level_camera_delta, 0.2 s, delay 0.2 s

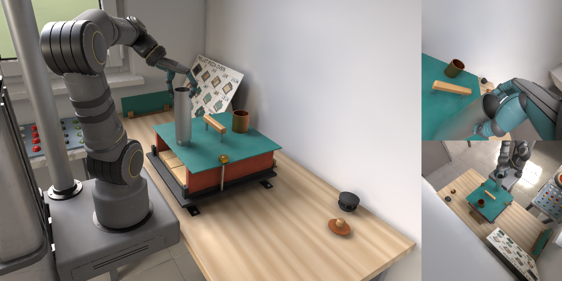R -71 289 811, 18 98 -4, 97 -18 -18, 45, tips 13 7 105, 19 65 106, 4 64 106. Base. Camera 601, 2 48 88, 100 -4 0

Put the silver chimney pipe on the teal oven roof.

R500502500500500501485t501525496i499484497m500492498 B500500500
